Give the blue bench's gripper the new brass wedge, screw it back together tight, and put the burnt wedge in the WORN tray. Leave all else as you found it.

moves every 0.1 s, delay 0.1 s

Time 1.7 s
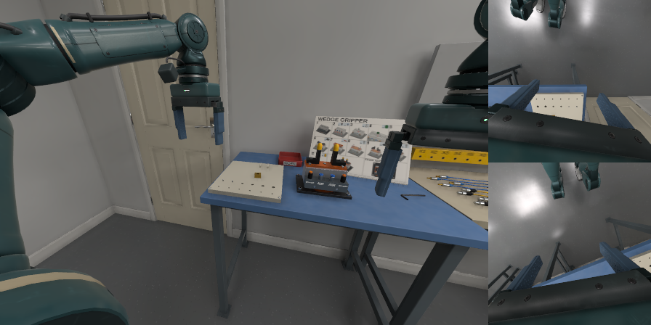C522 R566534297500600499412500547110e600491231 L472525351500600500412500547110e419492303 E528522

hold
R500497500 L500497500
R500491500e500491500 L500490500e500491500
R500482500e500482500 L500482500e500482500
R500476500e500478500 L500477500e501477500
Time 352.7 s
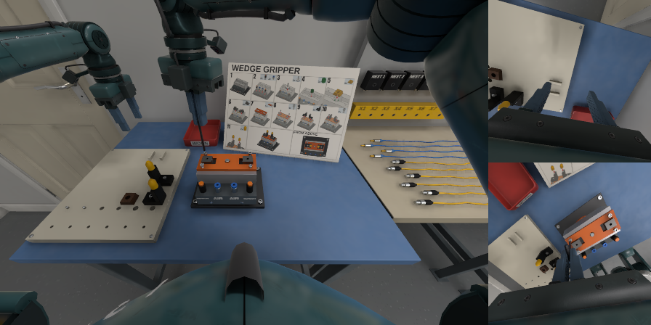C543 R475548336499600497599500484004e538496297 L410566368499600500501500600069e397514294 E500543

R496500499500445500500e496507503
R497500499500445499500e496506502
R497500498500444500500
R498500498500444500500
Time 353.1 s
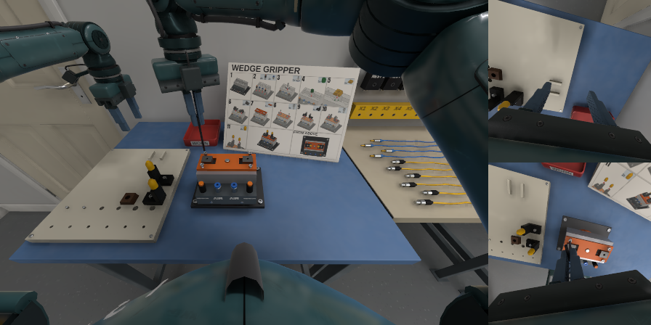C543 R473548336502600498579500562004e536499299 L410566368499600500501500600069e397514294 E500543

R499501498500445500500
R499500497500445500500
R500500496500444500500
R500500496500444500500
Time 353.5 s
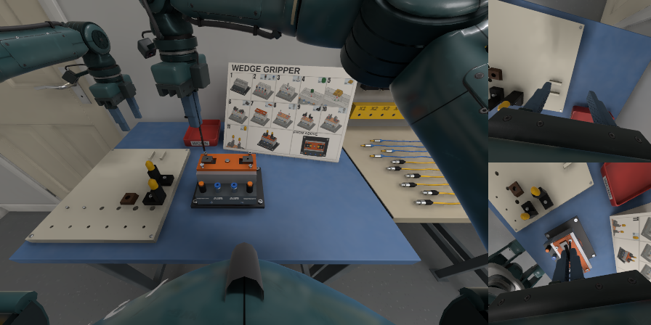C543 R472548335502600500507500600004e538502301 L410566368499600500501500600069e397514294 E500543

R501500496500445500500e505502503
R502500497500445500500e506501502
R502500498501445500500
R502500498500445500500
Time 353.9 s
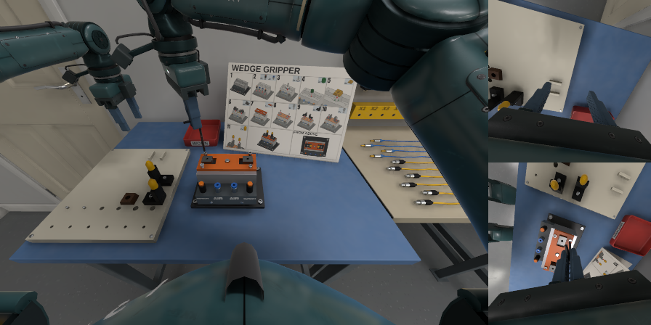C543 R473548333501600502430500572004e540503302 L410566368499600500501500600069e397514294 E500543

R503500498500444499500
R504500499500444499500
R503500500500452500500
R502501500500472500500
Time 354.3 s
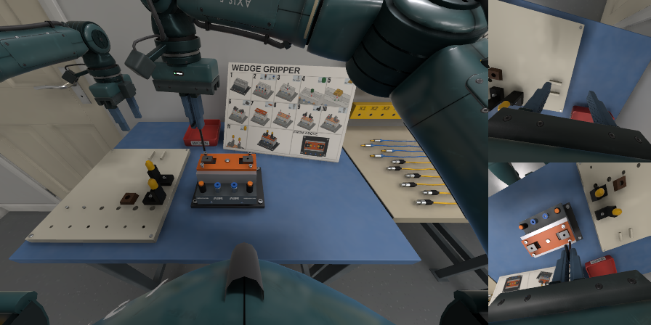C543 R474548333500600502400500498004e543506304 L410566368499600500501500600069e397514294 E500543

hold
hold
R500502500
R499506501
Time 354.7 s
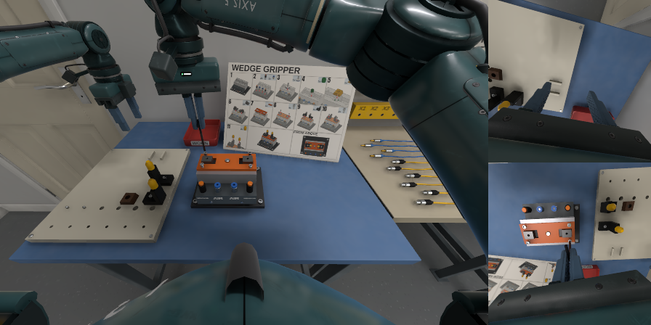C543 R475548332500600502402500482004e544507304 L410566368499600501501500600069e397514294 E500543

R499508501500502500500
R499507500500507500500
R499504500500525500500
R497501500500544501500
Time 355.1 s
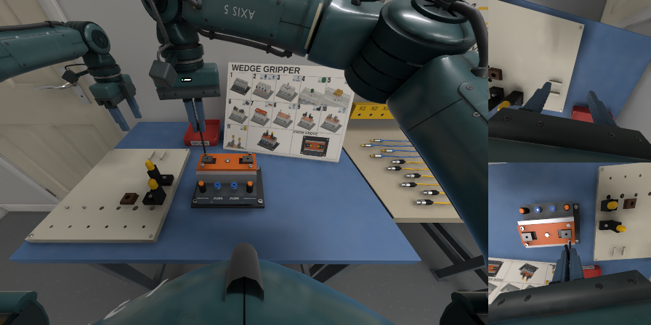C543 R474551333500600503400500492004e543507305 L410566368499600500501500600069e397514294 E500543

R497501500500553500500e494491495
R496501501500555500500
R497501502500555500500
R497501502500555501500
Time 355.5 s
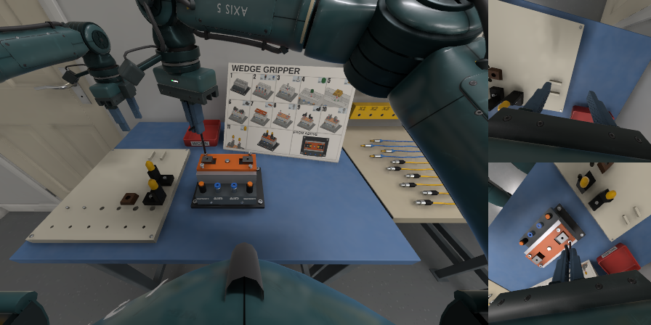C543 R473551333502600502424500565004e540504303 L410566368499600501501499600069e397515294 E500543

R498501503500555501500
R499501503500555501500
R499501503500555501500
R500501503500555500500e495493495
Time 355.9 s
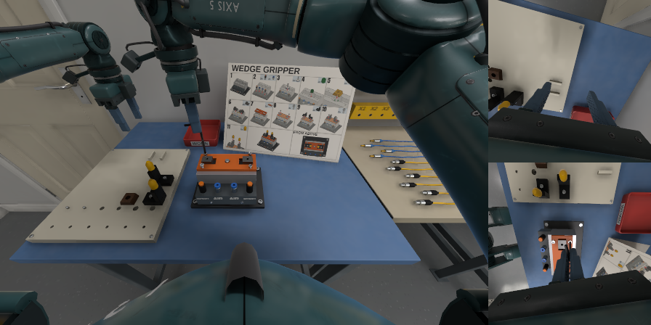C543 R473551334503600500497500600004e538503301 L410566368499600500501500600069e397515294 E500543

R500501503500555500500
R501501503500555500500
R502500503500555501500
R503500502500555501500
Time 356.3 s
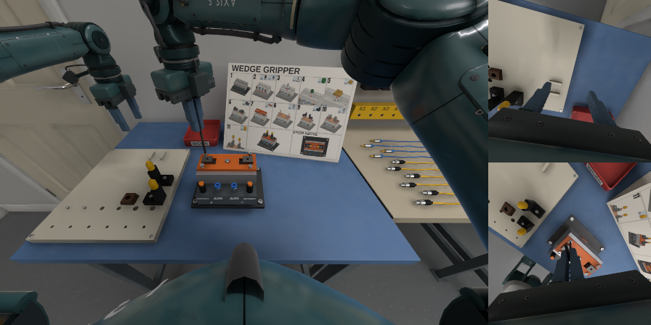C543 R473551336502600498571500570004e537500299 L410566368499600500501500600069e397515294 E500543

R503500502500555500500
R503500501500555500500e500490494
R503500500500555500500
R503500499500555500500
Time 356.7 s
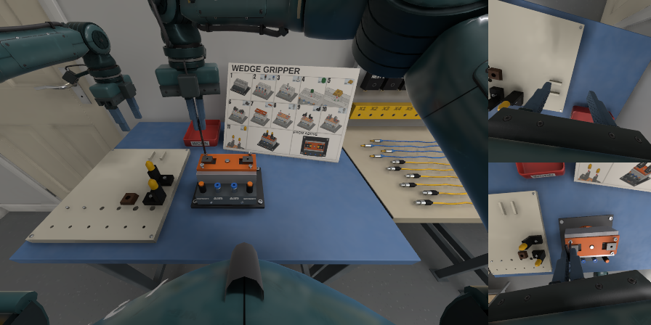C543 R474551336499600497600500495004e538496297 L410566368499600500501500600069e397514294 E500543

R503500499500554500500
R502500498499555500500
R502500498499555500500
R501500497500555500500e497486488
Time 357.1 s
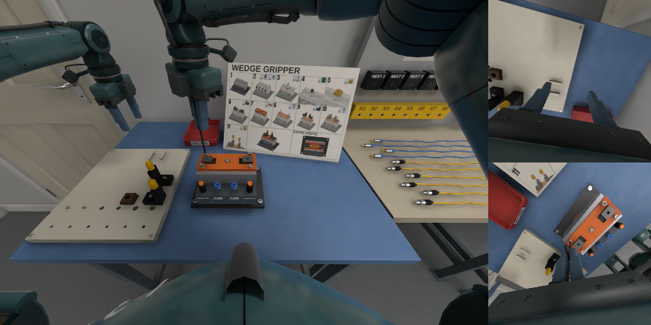C543 R476551336498600498564500423004e539491294 L410566368499600500501500600069e397514294 E500543

R501500496500555500500
R500500496500555500500
R499500497499555500500
R499499497499547501500e490490486
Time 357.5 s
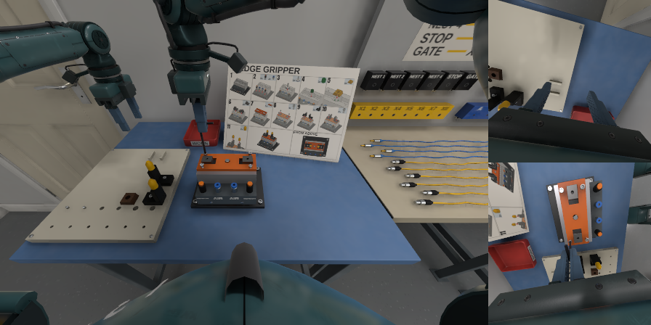C543 R476551334498600501486500401004e536486288 L410566368499600500501500600069e397514294 E500543

R499494499500509501500
R500488502500467500500
R501491504500448500500
R501497504500445500500
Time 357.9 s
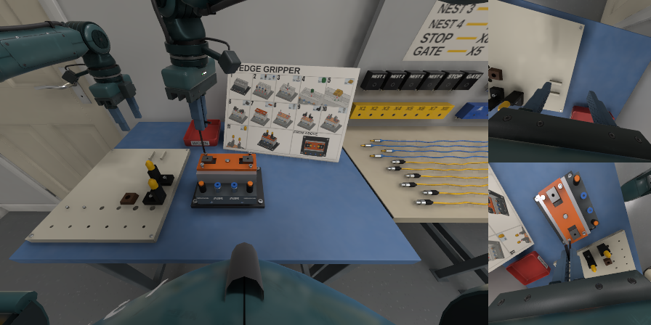C543 R476548334497600500492500400004e537486289 L410566368499600500501500600069e397514294 E500543

R499500503500445500500
R498500503501445500500
R498500503501445500500
R498500502500445499500
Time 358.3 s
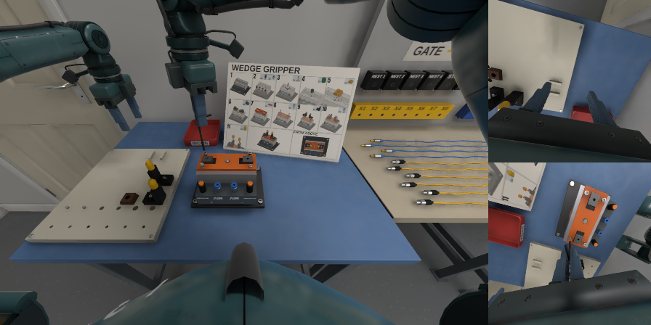C543 R475548336498600498568500427004e539492294 L410566368499600501501500600069e397514294 E500543

R497500501500445499500
R496501500500444500500e496508505
R497500500500444500500
R497500500501445500500
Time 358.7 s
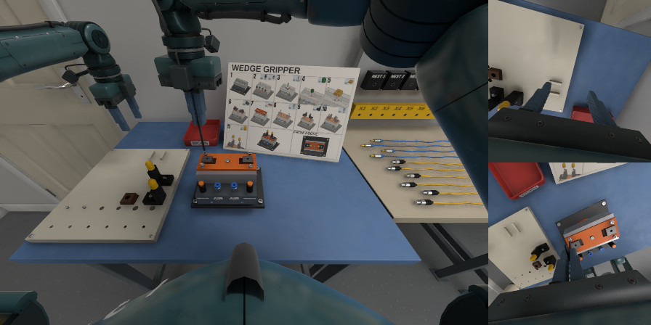C543 R474548336500600497600500501004e537497297 L410566368499600501502499600069e397514294 E500543

R497500499501445500500
R497500498500445500500
R498500497500445500500
R498501497500445500500
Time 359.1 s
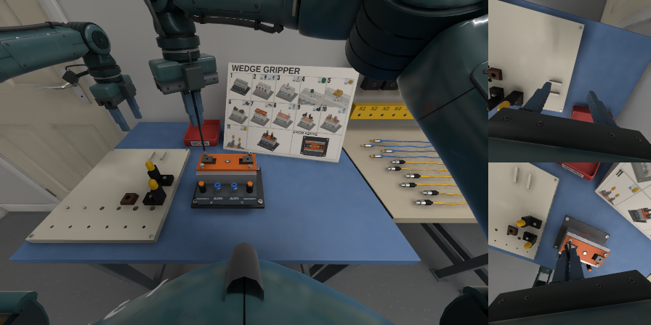C543 R473548336502600498567500574004e537500299 L410566368499600500501500600069e397515294 E500543

R499500497500444500500
R500500497500444499500
R501500497500445499500e504502502
R501500496500445500500
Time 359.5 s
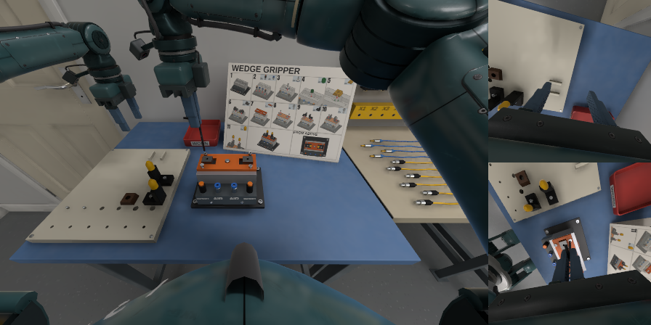C543 R472548334503600501489500599004e538502301 L410566368499600500501500600069e397514294 E500543

R501500497500445500500
R502500498500445500500
R502500498500445500500
R503500498500444499500
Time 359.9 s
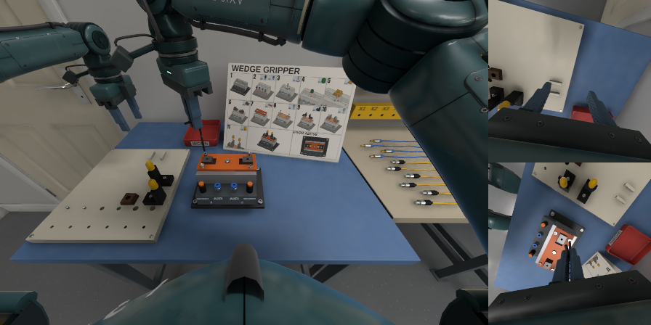C543 R473548333501600502419500559004e541504303 L410566368499600500501500600069e397515294 E500543

R504500499500444499500
R503500500500449500500e506504503
R502500500500468500500
hold
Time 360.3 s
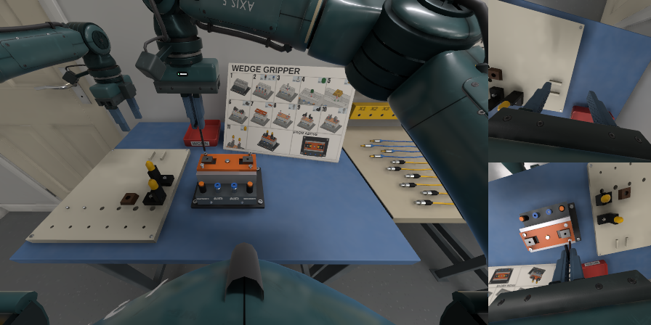C543 R474548333499600503401500486004e544506304 L410566368499600500501500600069e397515294 E500543

R500500500500498500500
hold
hold
R500504500
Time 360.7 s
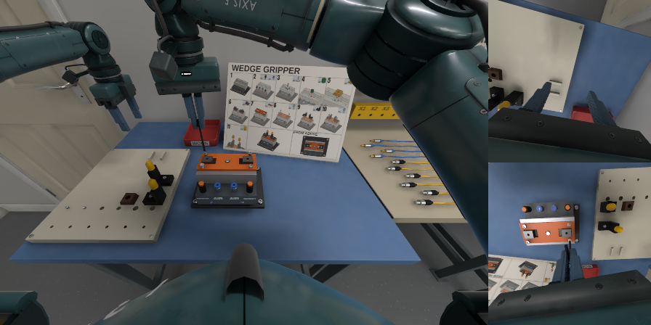C543 R474548333499600503402500482004e544506304 L410566368499600500501500600069e397514294 E500543

R500508500
R500509500500501500500
R500508500500506500500
R498504500500525500500
